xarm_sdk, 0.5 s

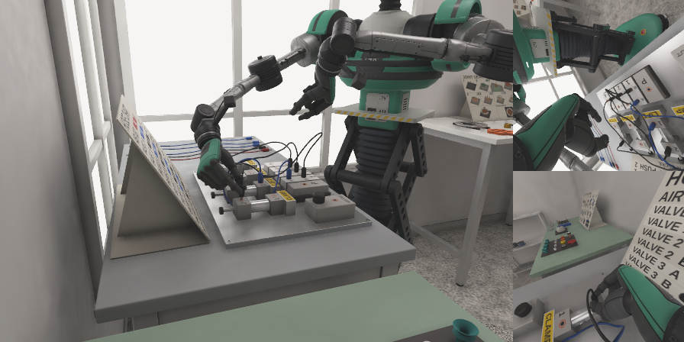R 639 -40 82, -27 66 -71, 93 36 -2, 1, tips 15 36 124, 16 59 127, 7 45 63, -10 43 56, -22 41 51. L 436 -26 228, 32 -69 -65, 91 3 41, 15, tips 15 -26 124, 15 -67 125, 7 -43 74, -10 -40 66, -21 -39 59. Base. Camera 1162 488 365, -70 -64 -31, -67 74 0
right.set_servo_cartesian([638.5, -39.9, 82.3, -178.3, -45.1, 109.6])
right.set_gripper_position(12)
right.move_thumb(15.5, 35.7, 124.4)
right.move_index(16.2, 59.3, 126.5)
right.move_middle(6.8, 44.6, 63.0)
right.move_ring(-9.9, 42.9, 56.1)
right.move_little(-21.8, 41.4, 50.9)
left.set_servo_cartesian([436.2, -26.2, 228.0, 147.6, 39.6, 69.6])
left.set_gripper_position(129)
left.move_thumb(15.1, -25.9, 124.2)
left.move_index(15.1, -67.4, 125.2)
left.move_middle(6.6, -43.5, 74.2)
left.move_ring(-9.7, -40.5, 66.4)
left.move_little(-21.4, -39.3, 59.4)
base.move(0.0, 0.0, 0.0)

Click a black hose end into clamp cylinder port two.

right.set_servo_cartesian([636.7, -43.5, 79.7, -180.8, -47.4, 111.5])
right.set_gripper_position(0)
right.move_thumb(17.9, 57.1, 116.2)
right.move_index(19.4, 38.1, 118.6)
right.move_middle(6.8, 44.6, 62.9)
right.move_ring(-10.0, 43.0, 55.7)
right.move_little(-21.3, 41.2, 51.4)
left.set_servo_cartesian([436.4, -26.2, 227.9, 147.6, 39.6, 69.6])
left.set_gripper_position(130)
left.move_thumb(14.6, -25.4, 124.8)
left.move_index(14.9, -67.1, 125.1)
left.move_middle(6.5, -43.4, 74.1)
left.move_ring(-9.7, -40.5, 66.5)
left.move_little(-21.0, -39.4, 59.0)
